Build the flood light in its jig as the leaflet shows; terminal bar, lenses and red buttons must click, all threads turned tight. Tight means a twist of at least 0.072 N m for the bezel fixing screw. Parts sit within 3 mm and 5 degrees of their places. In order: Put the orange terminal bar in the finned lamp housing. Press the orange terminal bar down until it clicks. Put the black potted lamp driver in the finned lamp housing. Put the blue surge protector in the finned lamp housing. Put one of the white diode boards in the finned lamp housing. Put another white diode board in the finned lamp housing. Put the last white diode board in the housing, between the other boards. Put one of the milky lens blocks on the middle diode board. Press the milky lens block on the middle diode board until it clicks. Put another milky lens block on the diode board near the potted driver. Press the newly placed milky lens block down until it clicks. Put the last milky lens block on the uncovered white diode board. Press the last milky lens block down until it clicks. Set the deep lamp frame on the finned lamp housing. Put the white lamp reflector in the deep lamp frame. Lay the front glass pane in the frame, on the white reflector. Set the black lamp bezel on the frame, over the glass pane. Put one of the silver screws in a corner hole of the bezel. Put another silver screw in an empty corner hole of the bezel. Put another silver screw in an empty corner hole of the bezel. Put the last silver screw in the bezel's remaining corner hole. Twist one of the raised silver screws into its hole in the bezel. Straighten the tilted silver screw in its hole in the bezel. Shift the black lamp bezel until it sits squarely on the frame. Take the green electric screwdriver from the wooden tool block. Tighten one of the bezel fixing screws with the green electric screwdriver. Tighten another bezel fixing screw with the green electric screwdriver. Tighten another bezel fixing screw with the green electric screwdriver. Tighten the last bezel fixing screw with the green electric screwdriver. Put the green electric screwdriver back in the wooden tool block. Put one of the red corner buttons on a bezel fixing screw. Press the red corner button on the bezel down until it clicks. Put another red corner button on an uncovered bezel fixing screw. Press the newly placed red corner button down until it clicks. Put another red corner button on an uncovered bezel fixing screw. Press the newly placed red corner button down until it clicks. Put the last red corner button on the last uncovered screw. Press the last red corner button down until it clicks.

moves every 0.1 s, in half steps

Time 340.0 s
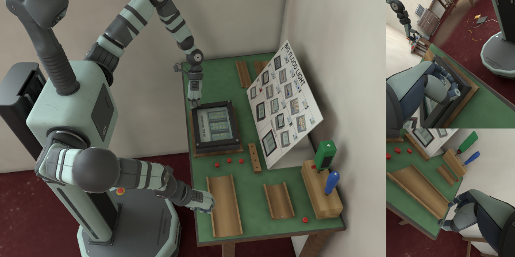C550 R488744372499600500600501503023t512514604i513564605m505537562r491534555e441636341 L482755494501600500507500600000t516471591i516455592m506463557r492465551e456645525

hold
hold
hold
L499500499500500503500
L499500499499500508500
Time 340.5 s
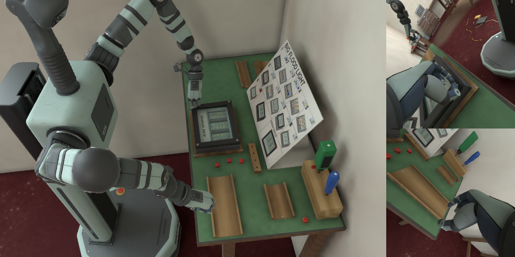C550 R488744372499600500600501503023t512514604i513564605m505537562r491534555e441636341 L482755494500600500507500600000t516471591i516455592m506463557r492465551e456645525

L499502499499500511500
L499502499499500508500
L499500499499500508500
L500498500499500508500
hold
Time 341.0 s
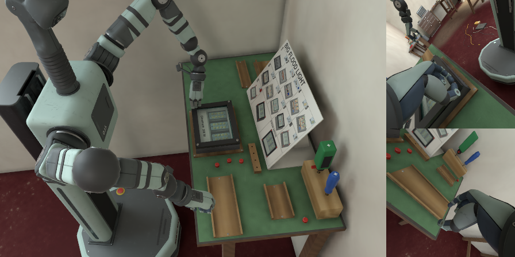C550 R488744372499600500600501503023t512514604i513564605m505537562r491534555e441636341 L482756494491600499506502600000t516471591i516455592m506463557r492465551e458647524

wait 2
L497500500
hold
L497502500
hold
L499502499
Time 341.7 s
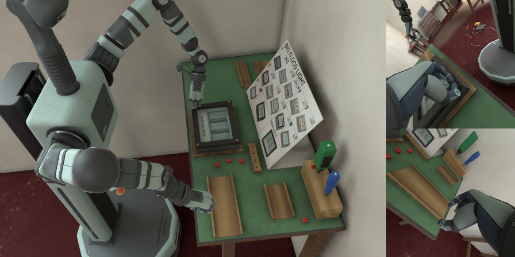C550 R488744372499600500600501503023t512514604i513564605m505537562r491534555e441636341 L481756494490600499506502600000t516471591i516455592m506463557r492465551e458648524

hold
hold
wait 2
Lt499498499i500501499
Lt499500500i500501500
Lt500501500i500499500
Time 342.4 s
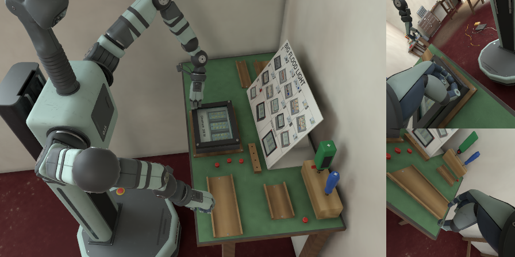C550 R488744372499600500600501503023t512514604i513564605m505537562r491534555e441636341 L482757494491600499506502600000t515471591i516455592m506463557r492465551e458648524

hold
Lt501502500i500498500
Lt500505500i499493500m500500502r500501502
Lt499506500i499491500m500501503r500501504
Lt499504500m500500504
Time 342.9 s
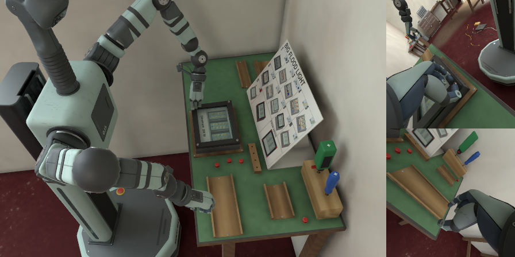C550 R488744372499600500600501503023t512514604i513564605m505537562r491534555e441636341 L482757494491600499506502600006t515475591i515450592m506463558r492466552e458648524

Lt499500500
L497500500r500500501
Lm500500501r500500501
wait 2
L497496500
L499494499
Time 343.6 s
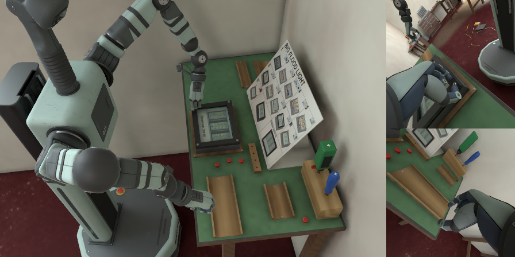C550 R488744372499600500600501503023t512514604i513564605m505537562r491534555e441636341 L481757494491600499506502600009t514476591i515445592m506464562r492466555e458648524

L499492499
L499490499
L497486500
L497484500
L497482500
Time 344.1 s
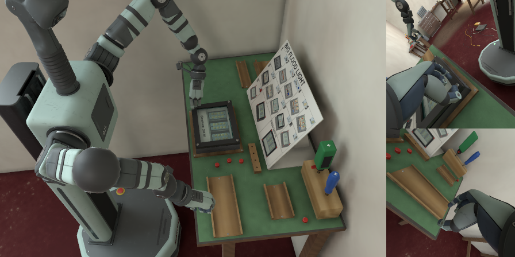C550 R488744372499600500600501503023t512514604i513564605m505537562r491534555e441636341 L482754494491600499506502600009t514476591i515445592m506464562r492466555e457646524

L504486499
L516496500
L535502504500500497500
L559502506500500494500
L579500508500500494500
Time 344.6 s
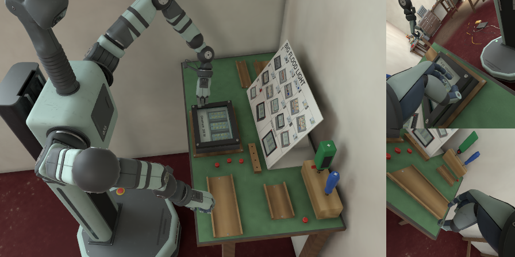C550 R488744372499600500600501503023t512514604i513564605m505537562r491534555e441636341 L489753495492600499507501600009t514476591i515445592m506464562r492466555e458648523

L596500509502500493500
L601500509501500492500
L597498507501500492500
L579498508501498492500
L558498505
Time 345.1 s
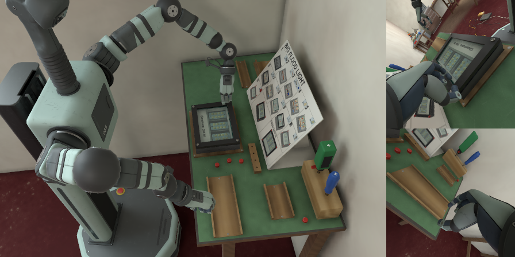C550 R488744372499600500600501503023t512514604i513564605m505537562r491534555e441636341 L515753497499600500506500600009t514476591i515445592m506464562r492466555e465659521

L537498502
L521498500500500497500
L508500501
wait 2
L499498499
hold
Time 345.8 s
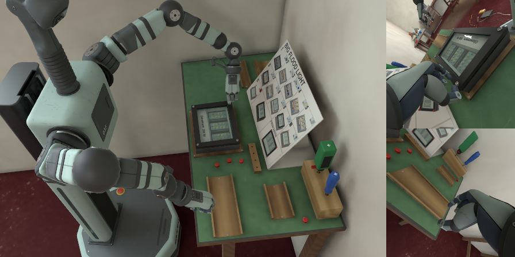C550 R488744372499600500600501503023t512514604i513564605m505537562r491534555e441636341 L520753498500600500506500600009t514476591i515445592m506464562r492466555e467663521

hold
L497498500
L497498500500496497500
L494498500502490490500
L493500498504482486500
L493498498504478483500
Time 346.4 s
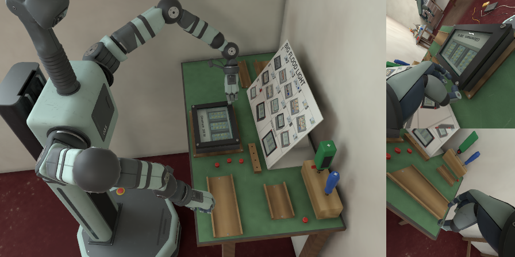C550 R488744372499600500600501503023t512514604i513564605m505537562r491534555e441636341 L519753498506600501499499600009t514476591i515445592m506464562r492466555e466660521

L493500498504474480500
L493500498506472476500e478472517
L493500498506470476500
L495500497506470476500
L495502497504472478500
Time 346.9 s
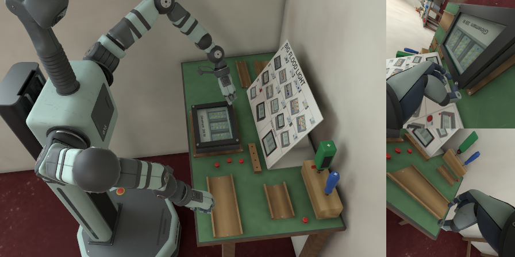C550 R487744372499600500600501503023t512514604i513564605m505537562r491534555e441636341 L519753498524597509474498596009t514476591i515445592m506464562r492466555e460652525

L493502498504474478500
L494500500504476480500
L496500498504478483500
L496498498502484487500
hold
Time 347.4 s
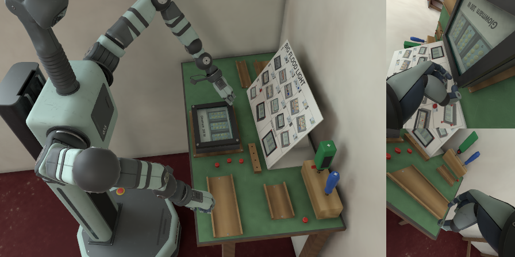C550 R488744372499600500600501503023t512514604i513564605m505537562r491534555e441636341 L518754498535592517456500590009t514476591i515445592m506464562r492466555e457651528

hold
hold
hold
L499500499
hold
L497498497
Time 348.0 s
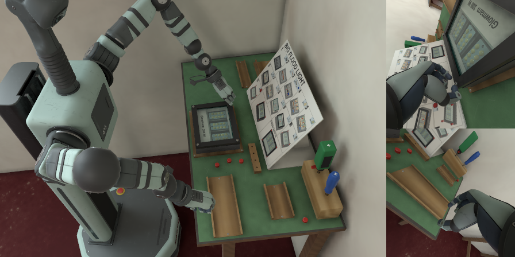C550 R488744372499600500600501503023t512514604i513564605m505537562r491534555e441636341 L518754498536591518454501589009t514476591i515445592m506464562r492466555e457651528

L497498497
hold
hold
L501502501500502500500
L501504501501504501500
L501506501
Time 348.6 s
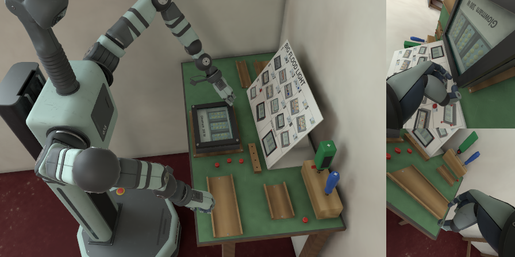C550 R488744372499600500600501503023t512514604i513564605m505537562r491534555e441636341 L519755498536592517456500590009t514476591i515445592m506464562r492466555e458651527

L501506501
L501506501
L500504500
L500502500
hold
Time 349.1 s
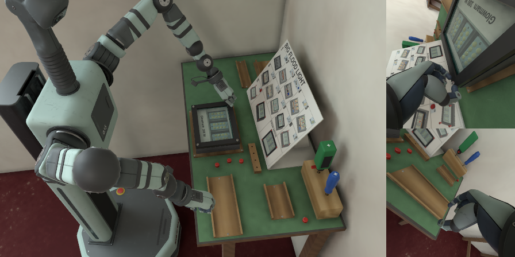C550 R488744372499600500600501503023t512514604i513564605m505537562r491534555e441636341 L519756498536592518456500590009t514476591i515445592m506464562r492466555e459653527

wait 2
Lt500497500i500504500
Lt500496500i500505500
Li500505500
Lt500497500i501505500
Li501505500
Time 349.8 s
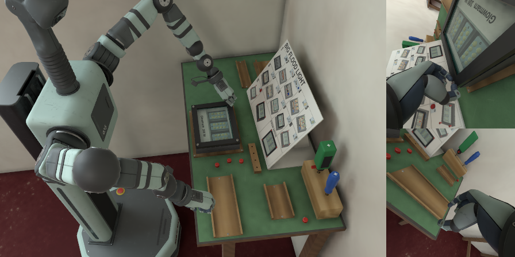C550 R488744372499600500600501503023t512514604i513564605m505537562r491534555e441636341 L520756498536592518456500590003t514472591i515450592m506464562r492466555e459653527

Li501505500
Lt500497500
Lt500499500i500500499
Lt500498498i500503498
Lt501497497i501504497m500500498r500500497
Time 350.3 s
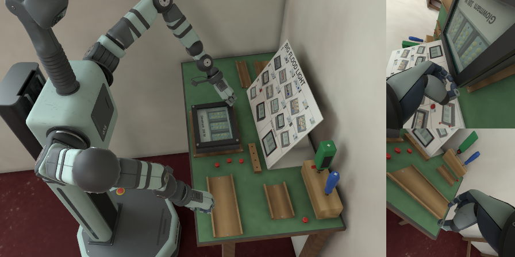C550 R487744372499600500600501503023t512514604i513564605m505537562r491534555e441636341 L519756498536592518456500590000t514471591i516453592m506464562r492466555e459653527

Lt500499499i500503499m500500497
hold
Lm500500497r500500498
hold
hold
L500498503497500508500
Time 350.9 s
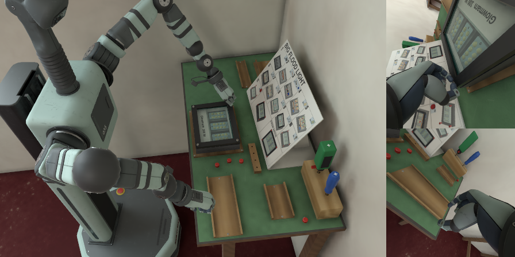C550 R488744372499600500600501503023t512514604i513564605m505537562r491534555e441636341 L519756498536592517456500590000t514471590i515453592m506464557r492466551e459653527

L501498501492500518500
L501498501489500523500r500499499
L503498503487500525500t501498499i501503498m500500499
L503498503487500525500t501497499i501504498r500499499
L501498501487500525500i501505498m500499498r500500499
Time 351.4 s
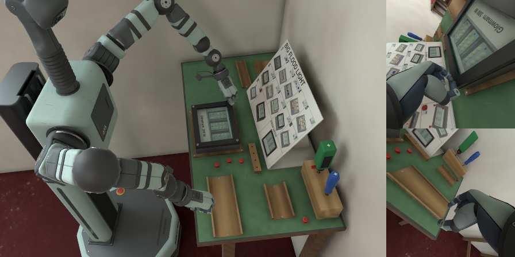C550 R488744372499600500600501503023t512514604i513564605m505537562r491534555e441636341 L520756498516598508456500590000t515470590i516454591m506464557r492465550e460654526

L500498503487500525500r500500498
L500498503489500523500m500499498
L500498503492500518500t500496498
L499500501494500511500
L499500501497500505500
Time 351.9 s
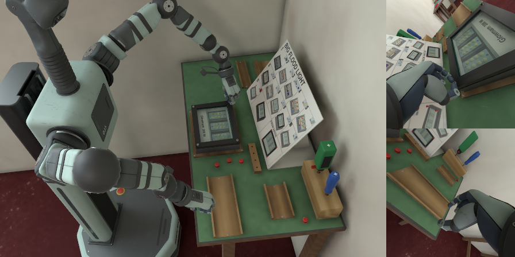C550 R488744372499600500600501503023t512514604i513564605m505537562r491534555e441636341 L520756498500600499456500590000t515470590i516454592m506462554r492465548e462658526

hold
hold
Lt500497499i501503498
Lt500499500i500501500
Lt500501500i500499500
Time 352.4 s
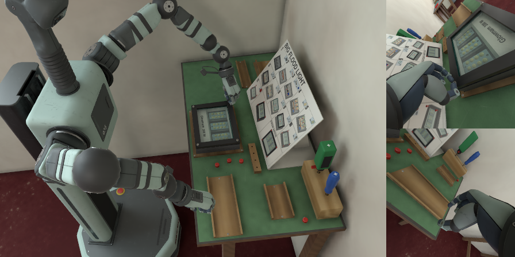C550 R488744372499600500600501503023t512514604i513564605m505537562r491534555e441636341 L520756498499600499456500590000t515470590i516454592m506462554r492465548e462658526

hold
Lt500502500i500499500
Lt500502500i500499500
Lt500504500i499496500
Lt500505500i499492500m500501502r500501502
Lt500503500i499492500m500501504r500501504
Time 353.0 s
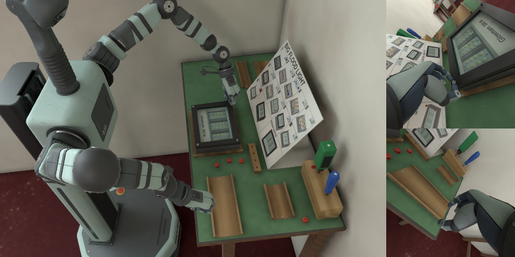C550 R488744372499600500600501503023t512514604i513564605m505537562r491534555e441636341 L520756498499600500456500590005t515474590i516451592m506462554r492465548e462658526

Li499496500m500501506r500501505
Lr500500505
L499496499497494497500i500501500m499500504r500500503
L499496499493488495500
L499498499490486495500r500500501
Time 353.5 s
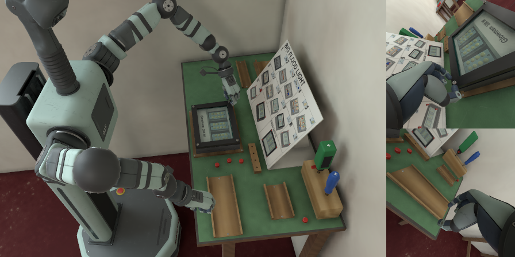C550 R488744372499600500600501503023t512514604i513564605m505537562r491534555e441636341 L520756498501600497453503588009t515476590i515445592m505464562r492466555e461659528

L500500500490488495500
L497502500495492497500
L497502500
L499502499
L499502499
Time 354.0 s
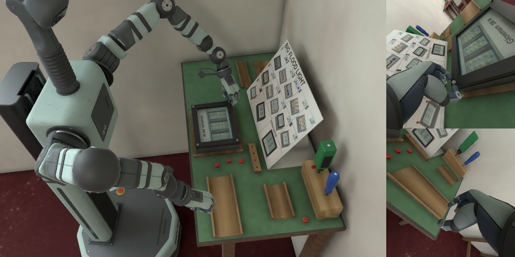C550 R488744372499600500600501503023t512514604i513564605m505537562r491534555e441636341 L520757498503600493448508585009t515476590i515445592m505464562r492466555e460660530

hold
L497500500
hold
hold
L499500499t500500501
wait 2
Li500504500
Lt500501500i501505500
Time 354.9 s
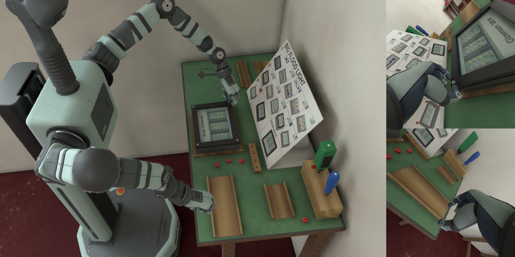C550 R487744372499600500600501503023t512514604i513564605m505537562r491534555e441636341 L520757498503600493448507585008t515476590i515446592m505464562r492466555e460660530

Li501505500
Li501505500
Li500505500
Li500505500
Li500505500
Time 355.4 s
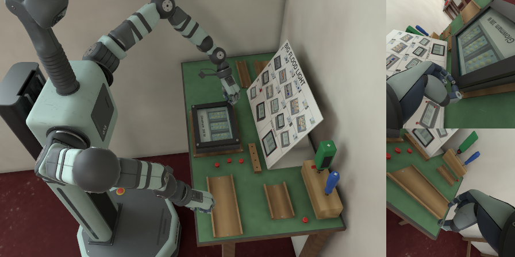C550 R488744372499600500600501503023t512514604i513564605m505537562r491534555e441636341 L520757498503600493448508585005t515477590i516453592m505464562r492466555e460660530

Lt500498500i500501499
Lt500495499i501503498m500500499r500500498
Lt500494498i501504496m500500497
Li501504497r500500497
Lt501496499i501506498m500500497
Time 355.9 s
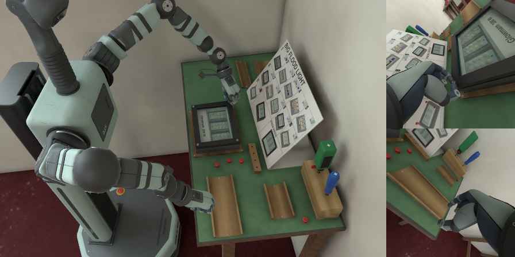C550 R488744372499600500600501503023t512514604i513564605m505537562r491534555e441636341 L520757498503600493448507585000t515472589i516455590m505464560r492466553e460660530

Lt500498500i500504499m500500497r500500498
Lr500500498
Lm500500497r500500498
Lt500497499i501505497r500500498
L497498500m500500498r500500498
Lt500495499i501507497m500500498r500500498
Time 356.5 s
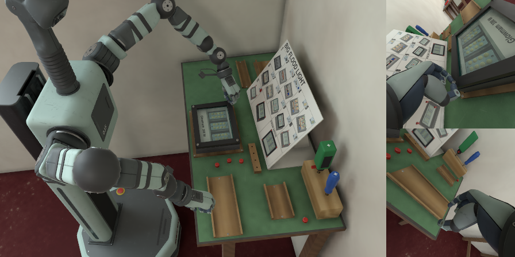C550 R488744372499600500600501503023t512514604i513564605m505537562r491534555e441636341 L520757498503600493448507585000t515472589i516456591m505463555r492466549e460660530

L497496500m500499498r500499498
hold
L497496500
L497496500
Lr499499499
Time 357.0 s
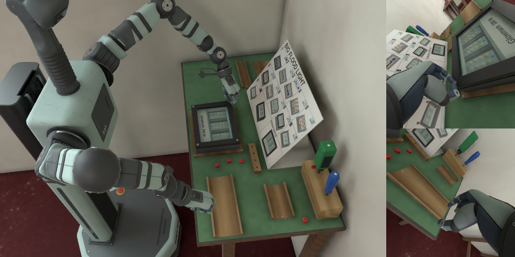C550 R488744372499600500600501503023t512514604i513564605m505537562r491534555e441636341 L520756498503600493448507585000t514472590i516456592m505463553r492465548e460660530

hold
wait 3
Lt501498499i501503498
Lt501500500i500501500
Lt500501500i500499500
hold
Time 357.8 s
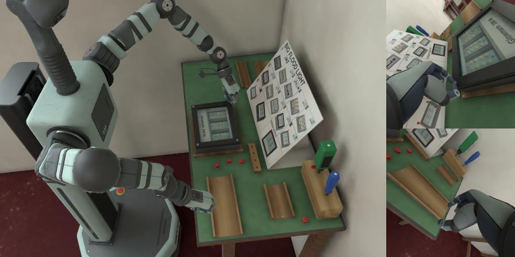C550 R488744372499600500600501503023t512514604i513564605m505537562r491534555e441636341 L520756498503600493448507585000t514472590i516455593m505463553r491464547e460660530

Lt500502500i500499500
Lt500502500i500499500
Lt500505500i499495499
Lt499508500i498487498m500501504r500501504
Lt499510502i498485499m500501506r501502505
Lt499508501m500501506r501502506
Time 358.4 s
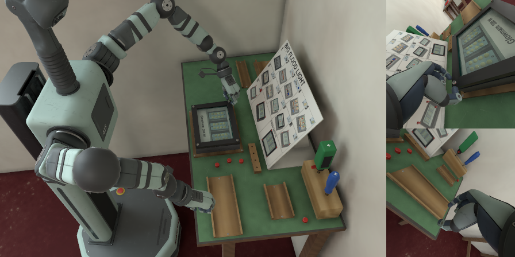C550 R488744372499600500600501503023t512514604i513564605m505537562r491534555e441636341 L520756498503600493448507585014t514480591i514443591m505464556r491465550e460660530

Lt500504500i499495500m500500505r500501505
Lt500500499i500499500m500500504
Lr500500502
hold
L497496500
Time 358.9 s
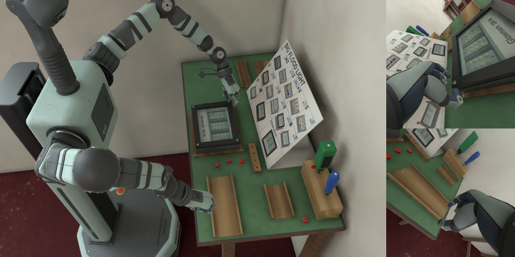C550 R488744372499600500600501503023t512514604i513564605m505537562r491534555e441636341 L520756498503600493448507585020t513483591i514438591m505464562r492466555e460660530

L497494500
L497492500
L499490499
L499486499
L499484499
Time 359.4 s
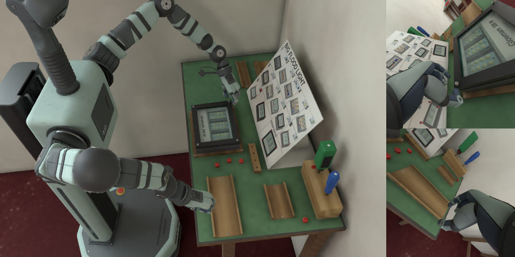C550 R488744372499600500600501503023t512514604i513564605m505537562r491534555e441636341 L520754498503600493448508585020t513483591i514438591m505464562r492466555e459659530

L494488500499506499500
L487496498500516500500
L480502499500526500500
L476504497501534499500
L473504497501538499500
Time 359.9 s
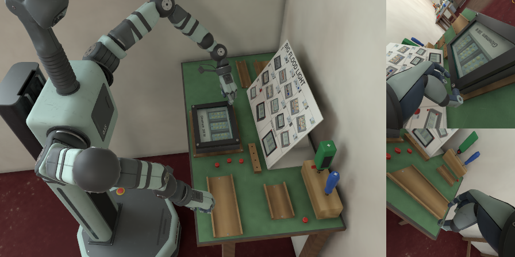C550 R488744372499600500600501503023t512514604i513564605m505537562r491534555e441636341 L516754498502600493466507594020t513483591i514438591m505464562r492466555e460659529

L472504495503540500500
L475504496501536501500
L478504496500532500500
L485502498500522500500
hold
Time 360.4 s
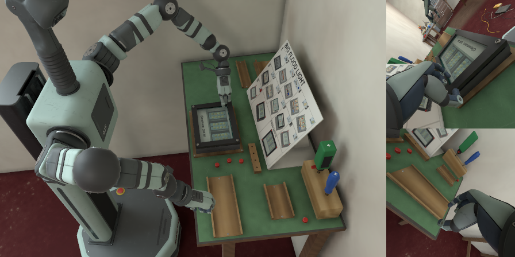C550 R488744372499600500600501503023t512514604i513564605m505537562r491534555e441636341 L512755497500600493491507599020t513483591i514438591m505464562r492466555e463660526

hold
hold
L493498498501500492500
L489500499501500483500
L486500499503500479500
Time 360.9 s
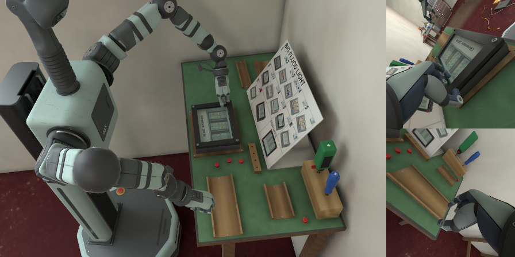C550 R488744372499600500600501503023t512514604i513564605m505537562r491534555e441636341 L511756497506600494492507599020t513483591i514438591m505464562r492466555e462658526

L485500498503500476500e485486510
L487500498503502479500e487492512
L489502499502500485500
L493504498501500492500
L496508498
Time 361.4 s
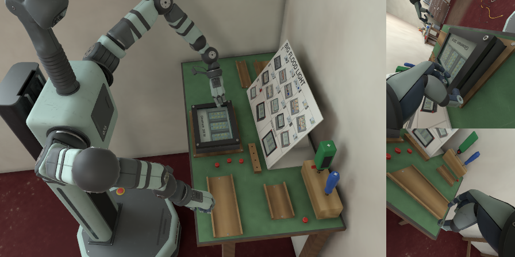C550 R487744372499600500600501503023t512514604i513564605m505537562r491534555e441636341 L509757497521598495494506600020t513483591i514438591m505464562r492466555e458655529

L499510499
L499510499
L499506499
L499504499
hold
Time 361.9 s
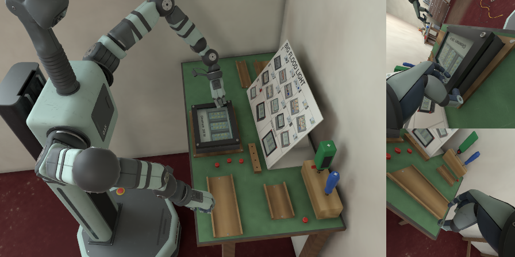C550 R488744372499600500600501503023t512514604i513564605m505537562r491534555e441636341 L509759497521598495494506600020t513483591i514438591m505464562r492466555e459657529

hold
L497500500
hold
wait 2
Lt501497500i500503500
Lt501495500i500505500
